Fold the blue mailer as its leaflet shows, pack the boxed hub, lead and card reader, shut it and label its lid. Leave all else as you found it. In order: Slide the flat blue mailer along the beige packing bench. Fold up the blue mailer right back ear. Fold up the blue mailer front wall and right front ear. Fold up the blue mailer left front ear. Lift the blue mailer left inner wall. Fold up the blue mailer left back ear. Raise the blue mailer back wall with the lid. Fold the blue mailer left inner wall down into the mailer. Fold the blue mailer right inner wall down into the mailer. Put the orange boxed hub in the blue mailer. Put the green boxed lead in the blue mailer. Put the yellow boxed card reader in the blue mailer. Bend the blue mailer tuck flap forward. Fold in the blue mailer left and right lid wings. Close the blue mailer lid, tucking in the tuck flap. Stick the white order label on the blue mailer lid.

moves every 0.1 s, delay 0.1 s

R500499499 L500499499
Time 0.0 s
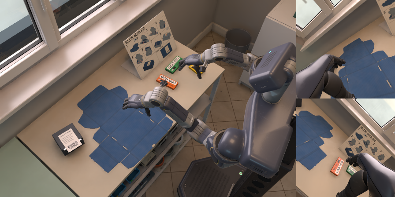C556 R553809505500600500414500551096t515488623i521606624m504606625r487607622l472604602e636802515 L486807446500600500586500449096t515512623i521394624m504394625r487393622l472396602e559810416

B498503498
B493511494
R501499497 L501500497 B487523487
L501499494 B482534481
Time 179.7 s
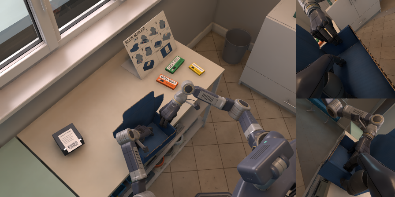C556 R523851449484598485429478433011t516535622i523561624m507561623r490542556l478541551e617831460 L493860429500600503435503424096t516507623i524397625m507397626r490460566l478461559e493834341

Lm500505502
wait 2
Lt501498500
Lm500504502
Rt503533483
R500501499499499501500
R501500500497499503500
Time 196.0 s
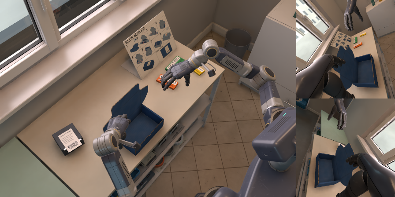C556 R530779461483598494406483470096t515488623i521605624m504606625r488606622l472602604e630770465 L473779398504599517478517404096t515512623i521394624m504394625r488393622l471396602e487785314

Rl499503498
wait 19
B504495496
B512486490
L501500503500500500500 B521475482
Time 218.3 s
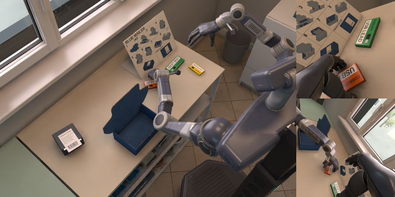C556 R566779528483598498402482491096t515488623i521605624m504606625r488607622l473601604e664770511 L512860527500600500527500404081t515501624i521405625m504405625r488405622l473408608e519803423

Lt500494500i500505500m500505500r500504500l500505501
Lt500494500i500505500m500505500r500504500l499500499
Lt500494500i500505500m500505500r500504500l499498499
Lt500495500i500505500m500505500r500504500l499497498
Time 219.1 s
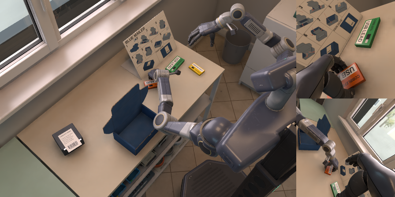C556 R566779528483598498402482491096t515488623i521605624m504606625r488607622l473601604e664770511 L512860527500600500527500404055t515488624i521418625m504418625r488416622l473417611e519803423

Lt500495500i500502500m500501500r500507500
Lt501483498i500506499m500502499
Lt502471495i500511499m500504499
Lt502470494i500513498m500507499r500504499l500501500
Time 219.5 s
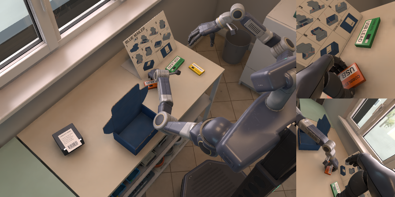C556 R566779528483598498402482491096t515488623i521605624m504606625r488607622l473601604e664770511 L512860527500600500527500404052t516486624i521420625m504420625r488420622l472410609e519803423

Lt501471494i500516498m500509499
L500494499i499517497
L500486499l500502500
L500471499t500471493
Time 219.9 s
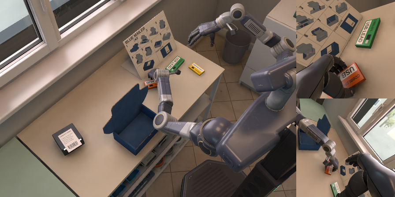C556 R566779529483598498402482491096t515488623i521605624m504606625r488607622l473601604e664770511 L512858527500600500527500404051t516485624i521420625m504420625r487420622l472411609e519803423

L500459498
L500454497i500516498l500502500
L501455495
L503459490e488488498
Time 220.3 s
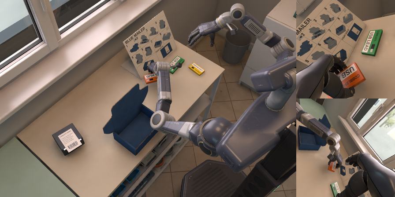C556 R566779528483598498402482491096t515488623i521605624m504606625r488607622l473601604e664770511 L512841526500600501527501404050t516485624i520420625m503420625r487420622l473415609e515800422

L505466484m501509498l500501500
L502480487
hold
Lt499471493l500501500
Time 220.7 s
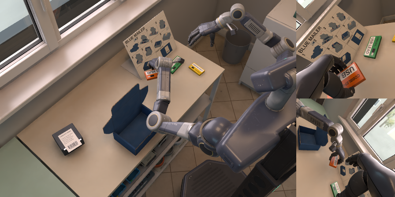C556 R566779528483598498402482491096t515488623i521605624m504606625r488607622l473601604e664770511 L513830522500600501527501404050t516485624i521420625m504420625r487420622l473416609e511797420

L501500500
hold
hold
hold
Ll500501500
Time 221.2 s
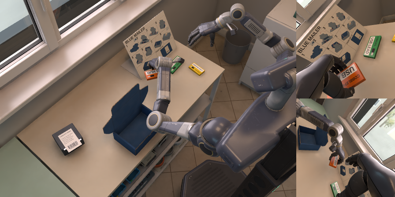C556 R566779528483598498402482491096t515488623i521605624m504606625r488607622l473601604e664770511 L513830522500600500527500404050t515485624i521420625m504420625r487420622l473417609e511797420

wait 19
Lt498471493r501505500l500501500
hold
hold
hold
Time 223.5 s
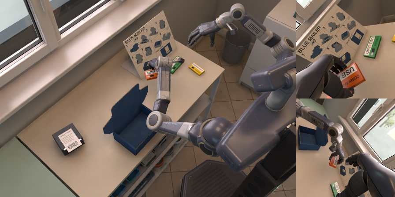C556 R566779528483598498402482491096t515488623i521605624m504606625r488607622l473601604e664770511 L513830522500600500527500404050t514485624i521420625m504420625r488419622l473419609e511797420

hold
Lt501471494l500501500
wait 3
Lt502471493l500501500
hold
hold
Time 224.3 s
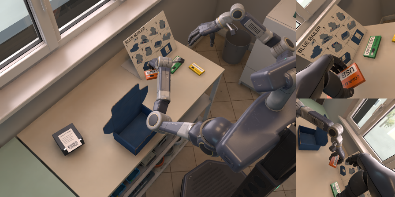C556 R566779528483598498402482491096t515488623i521605624m504606625r488607622l473601604e664770511 L513830522500600500527500404051t513486624i521421625m504420625r488419622l472420609e511797420

hold
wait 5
Lt502471494m500509498r500505499l500501500
hold
hold
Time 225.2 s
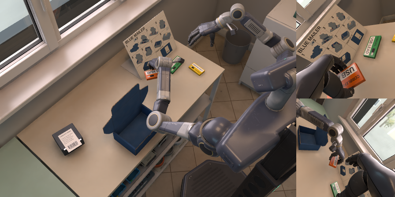C556 R566779528483598498402482491096t515488623i521605624m504606625r488607622l473601604e664770511 L513830522500600500527500404051t515486624i521420625m504420625r488420622l472421609e511797420

L502498495500499500500
L511495479500495500500t502471493l500501500
L520492462500492501500
L524491453500490501500
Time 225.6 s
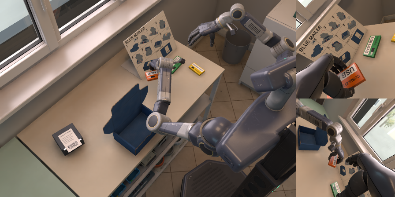C556 R566780529483598498402483491096t515488623i521605624m504606625r488607622l473601604e664770511 L517829516500600500531500405051t515486624i521420625m504420625r487420622l472422609e510801415

L525491451500489500500l500502500e500517478
L525492452499490499500
L523492452499490499500
L515493450499490500500
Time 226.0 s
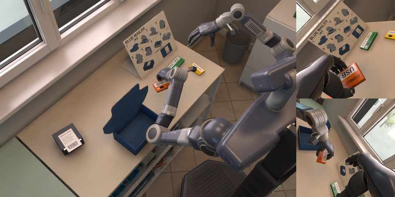C556 R566779528483598498402482491096t515488623i521605624m504606625r488607622l473601604e664770511 L526826499500600501544501410050t516485624i521420626m504420625r487420622l472423609e511807407

L505495449499490500500t500471493l500502500e503514475
L489499451499490500500e502513468
L475502454499490500500e503513463
L466503458499490500500l500499500e505512461
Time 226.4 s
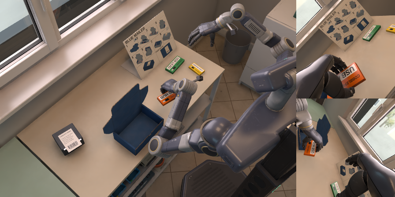C556 R566779528483598498402482491096t515488623i521605624m504606625r488607622l473601604e664770511 L528824478500600501557501418050t516485624i521420626m504420625r487420622l472425609e513814395

L463504460499490500500e508511462
L462504461499490500500e512510463
L463504462499490500500e514509465
L463505462499490500500e516508468
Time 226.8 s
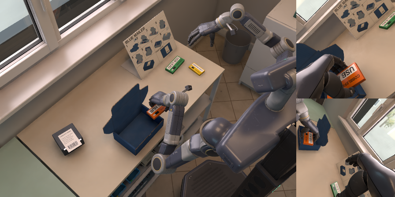C556 R566779528483598498402482491096t515488623i521605624m504606625r488607622l473601604e664770511 L511826458500600501570501429050t516485624i521420626m504420625r487420622l472424609e519821374

L463508463499491500500e518508471
L463516470e522508474
L466527479e524508479
L473537493e524508488
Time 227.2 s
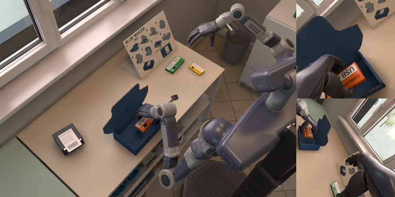C556 R566779528483598498402482491096t515488623i521605624m504606625r488607622l473601604e664770511 L495832444501600500577500436050t516485624i521420626m504420625r487420622l472424609e529825362

L481544505500499501500e520508497
L487543508
L492537507
L497527504
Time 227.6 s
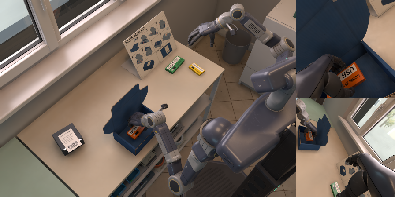C556 R566780528483598498402483491096t515488623i521605624m504606625r488607622l473601604e664770511 L487848445500600500578500437050t516485624i521420626m504420625r487420622l472424609e536827362

L499519502
L499514501t499471493
L500511500t499478496i500512499m500507499r501503500
Lt500492500i500504500m500502500r500501500
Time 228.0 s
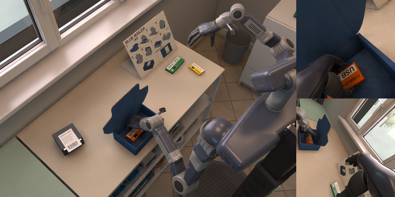C556 R566779528483598498402483491096t515488623i521605624m504606625r488607622l473601604e664770511 L486858446500600500578500437050t515485624i521420626m504420625r487420622l472424609e541829363

L501501499t501501500i500499500m500499500r500499500l500499500
Lt501502500i500498500m500498500r500498500l500497500
Lt500503500i500497500m500497500r500497500l500496500
Lt500504500i500496500m500496500r500496500l500495500
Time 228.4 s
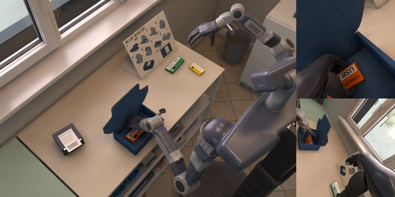C556 R566779528483598498402483491096t515488623i521605624m504606625r488607622l473601604e664770511 L486859446500600500578500437055t516488625i521418626m504418626r488418622l472422609e542829363

Lt500509500i500491500m500490500r500492500l500487499
Lt500507500i500493500m500489500
Li500497500m501491500
Lm501495500
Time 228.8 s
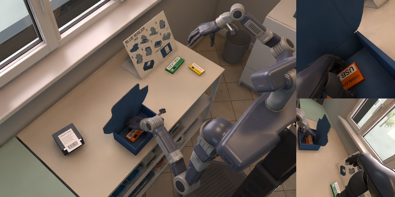C556 R566779528483598498402483491096t515488623i521605624m504606625r488607622l473601604e664770511 L486859446500600500578500437071t515495625i521410626m504410625r488411622l472410609e542829363

L500496499
L502476498t500499500l501501500
L505455495500501500500t500501500i500499500m500502500r500499500l500499500e475491497
L510447490502505501500t500496500i500501500m500501500e477490493
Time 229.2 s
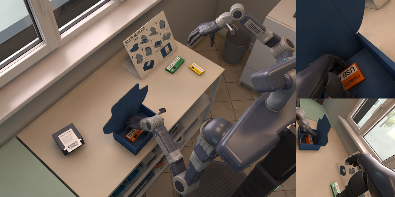C556 R566779528483598498402483491096t515488623i521605624m504606625r488607622l473601604e664770511 L486855446500600500578500437074t515496625i521410626m504405625r488410622l472409608e540829363

L514447486503509502500t500492500i500503500m500502500l500499500e486492490
L516449482504512504500t500495500i500501500l500499500e492492487
L513451479505514504500t500504500i500497500m499500500r500497500l500498499
L499458477505514504500t500510500i500494500r500496500l500497499
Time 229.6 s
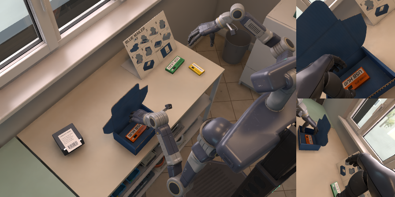C556 R566779528483598498402483491096t515488623i521605624m504606625r488607622l473601604e664770511 L492830440495600506568507427067t515491625i521411626m504407625r488409622l472408608e533825356

L486467479504512504500m500499500
L488481487503507502500
hold
L500499498
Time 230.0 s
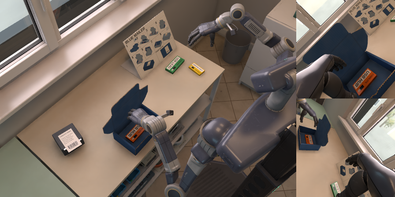C556 R566779528483598498402483491096t515488623i521605624m504606625r488607622l473601604e664770511 L488818433492599512556514418079t515500625i521406626m504406625r487405622l472405607e530821351

hold
hold
hold
hold
hold
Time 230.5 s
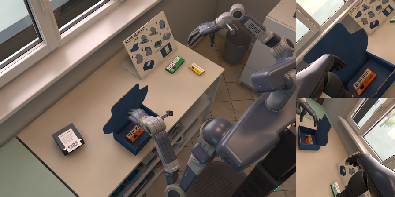C556 R566779528483598498402483491096t515488623i521605624m504606625r488607622l473601604e664770511 L488818433492599512556514419079t515500625i521406626m504406625r487405622l472405607e530821351

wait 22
B500500503
B502502515
B505504533
B508507548
B509508557
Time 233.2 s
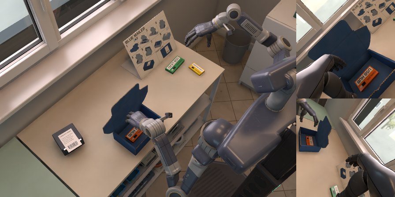C556 R556779525482598497403482484096t515488623i521605624m504606625r488607622l473601604e651770516 L485818425491599511562514423079t515500625i521406626m504406625r487405622l472405607e532821344

B508508559
B507507553
B506505539
B503503521
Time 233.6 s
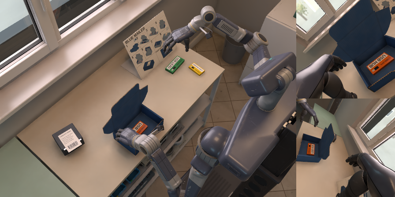C556 R531780515484599494406483470096t515488623i521605624m504606625r488607622l473601604e631770520 L476818405490599510573514433079t515500625i521406626m504406625r487405622l472405607e535821335

hold
L502499501
hold
hold
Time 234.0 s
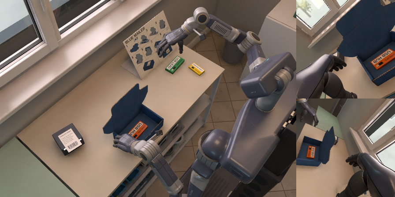C556 R526779512484598494407483466096t515488623i521605624m504606625r488607622l473601604e625770520 L475818400490599510575514435079t515500625i521406626m504406625r487405622l472405607e536821332

hold
hold
hold
hold
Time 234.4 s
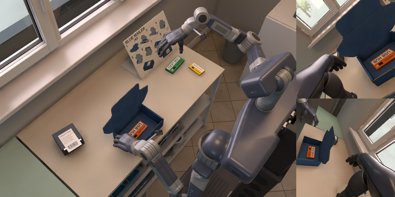C556 R526779512484598494407483467096t515488623i521605624m504606625r488607622l473601604e625770520 L475818401490599510575514435079t515500625i521406626m504406625r487405622l472405607e536821332

hold
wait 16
R507513510500507499500t500501501i500499501m500499500r500499500l499503499 L489495493501504501500
R513526520500514498500t500502501i500498501m500498500r500498500l499502499 L477490487501508501500
R516531524500517497500 L472487485502509501500
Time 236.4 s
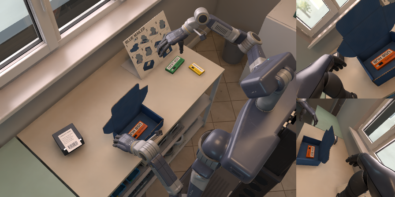C556 R528783515485599495405484473096t515488623i521605624m504605625r488606622l472603603e629773520 L471817399489599511572515432079t515500625i521406626m504406625r487405622l472405607e533818329

R515530524499517497500t500503501i500498501m500497500r500498499l500499501e522512496 L472487485502509502500
R515530524499516497500e519510496 L473488485502509502500
R515530523500516497500t500503500i500497500m500497500r500497500e518511495 L473487485502509502500
R515530524500517497500t500507502m500499501l500499500 L474488485502508502500
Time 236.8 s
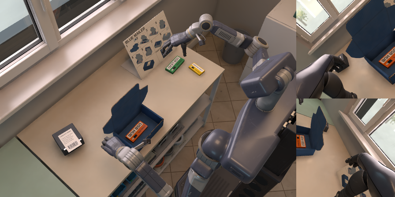C556 R534797526488599497401488498096t516491624i521602626m504602625r488603621l472601604e638778518 L459811392489598515562518423079t515500625i521406626m504406625r487405622l472405607e526811325

R515530524500517497500t499502500m500498500r500497500l500499500 L477490487502507502500
R516530524500516497500t500505501 L487494492
R516530524500516497500t500512502i499500500m500496500r499498500l500501500 L496497497500501501500
R515531524500517497500t500500499i500503499m500498500e508507496
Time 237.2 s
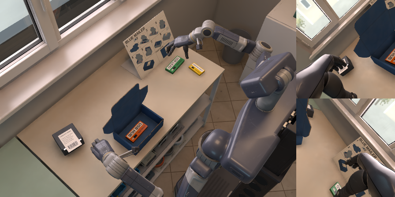C556 R541811537492600499403493523086t515497625i521596627m504600625r488600621l473597606e643784515 L451808388489598517555521419080t515500625i521406626m504406625r487405622l472405607e522808323

R515531524500517497500t500497499m500498500r500498500l499501500
R515530524500516497500
R515529524500516497500t500499499i500504498m500498500r500498500l500498501
R513527521500515497500i500504498
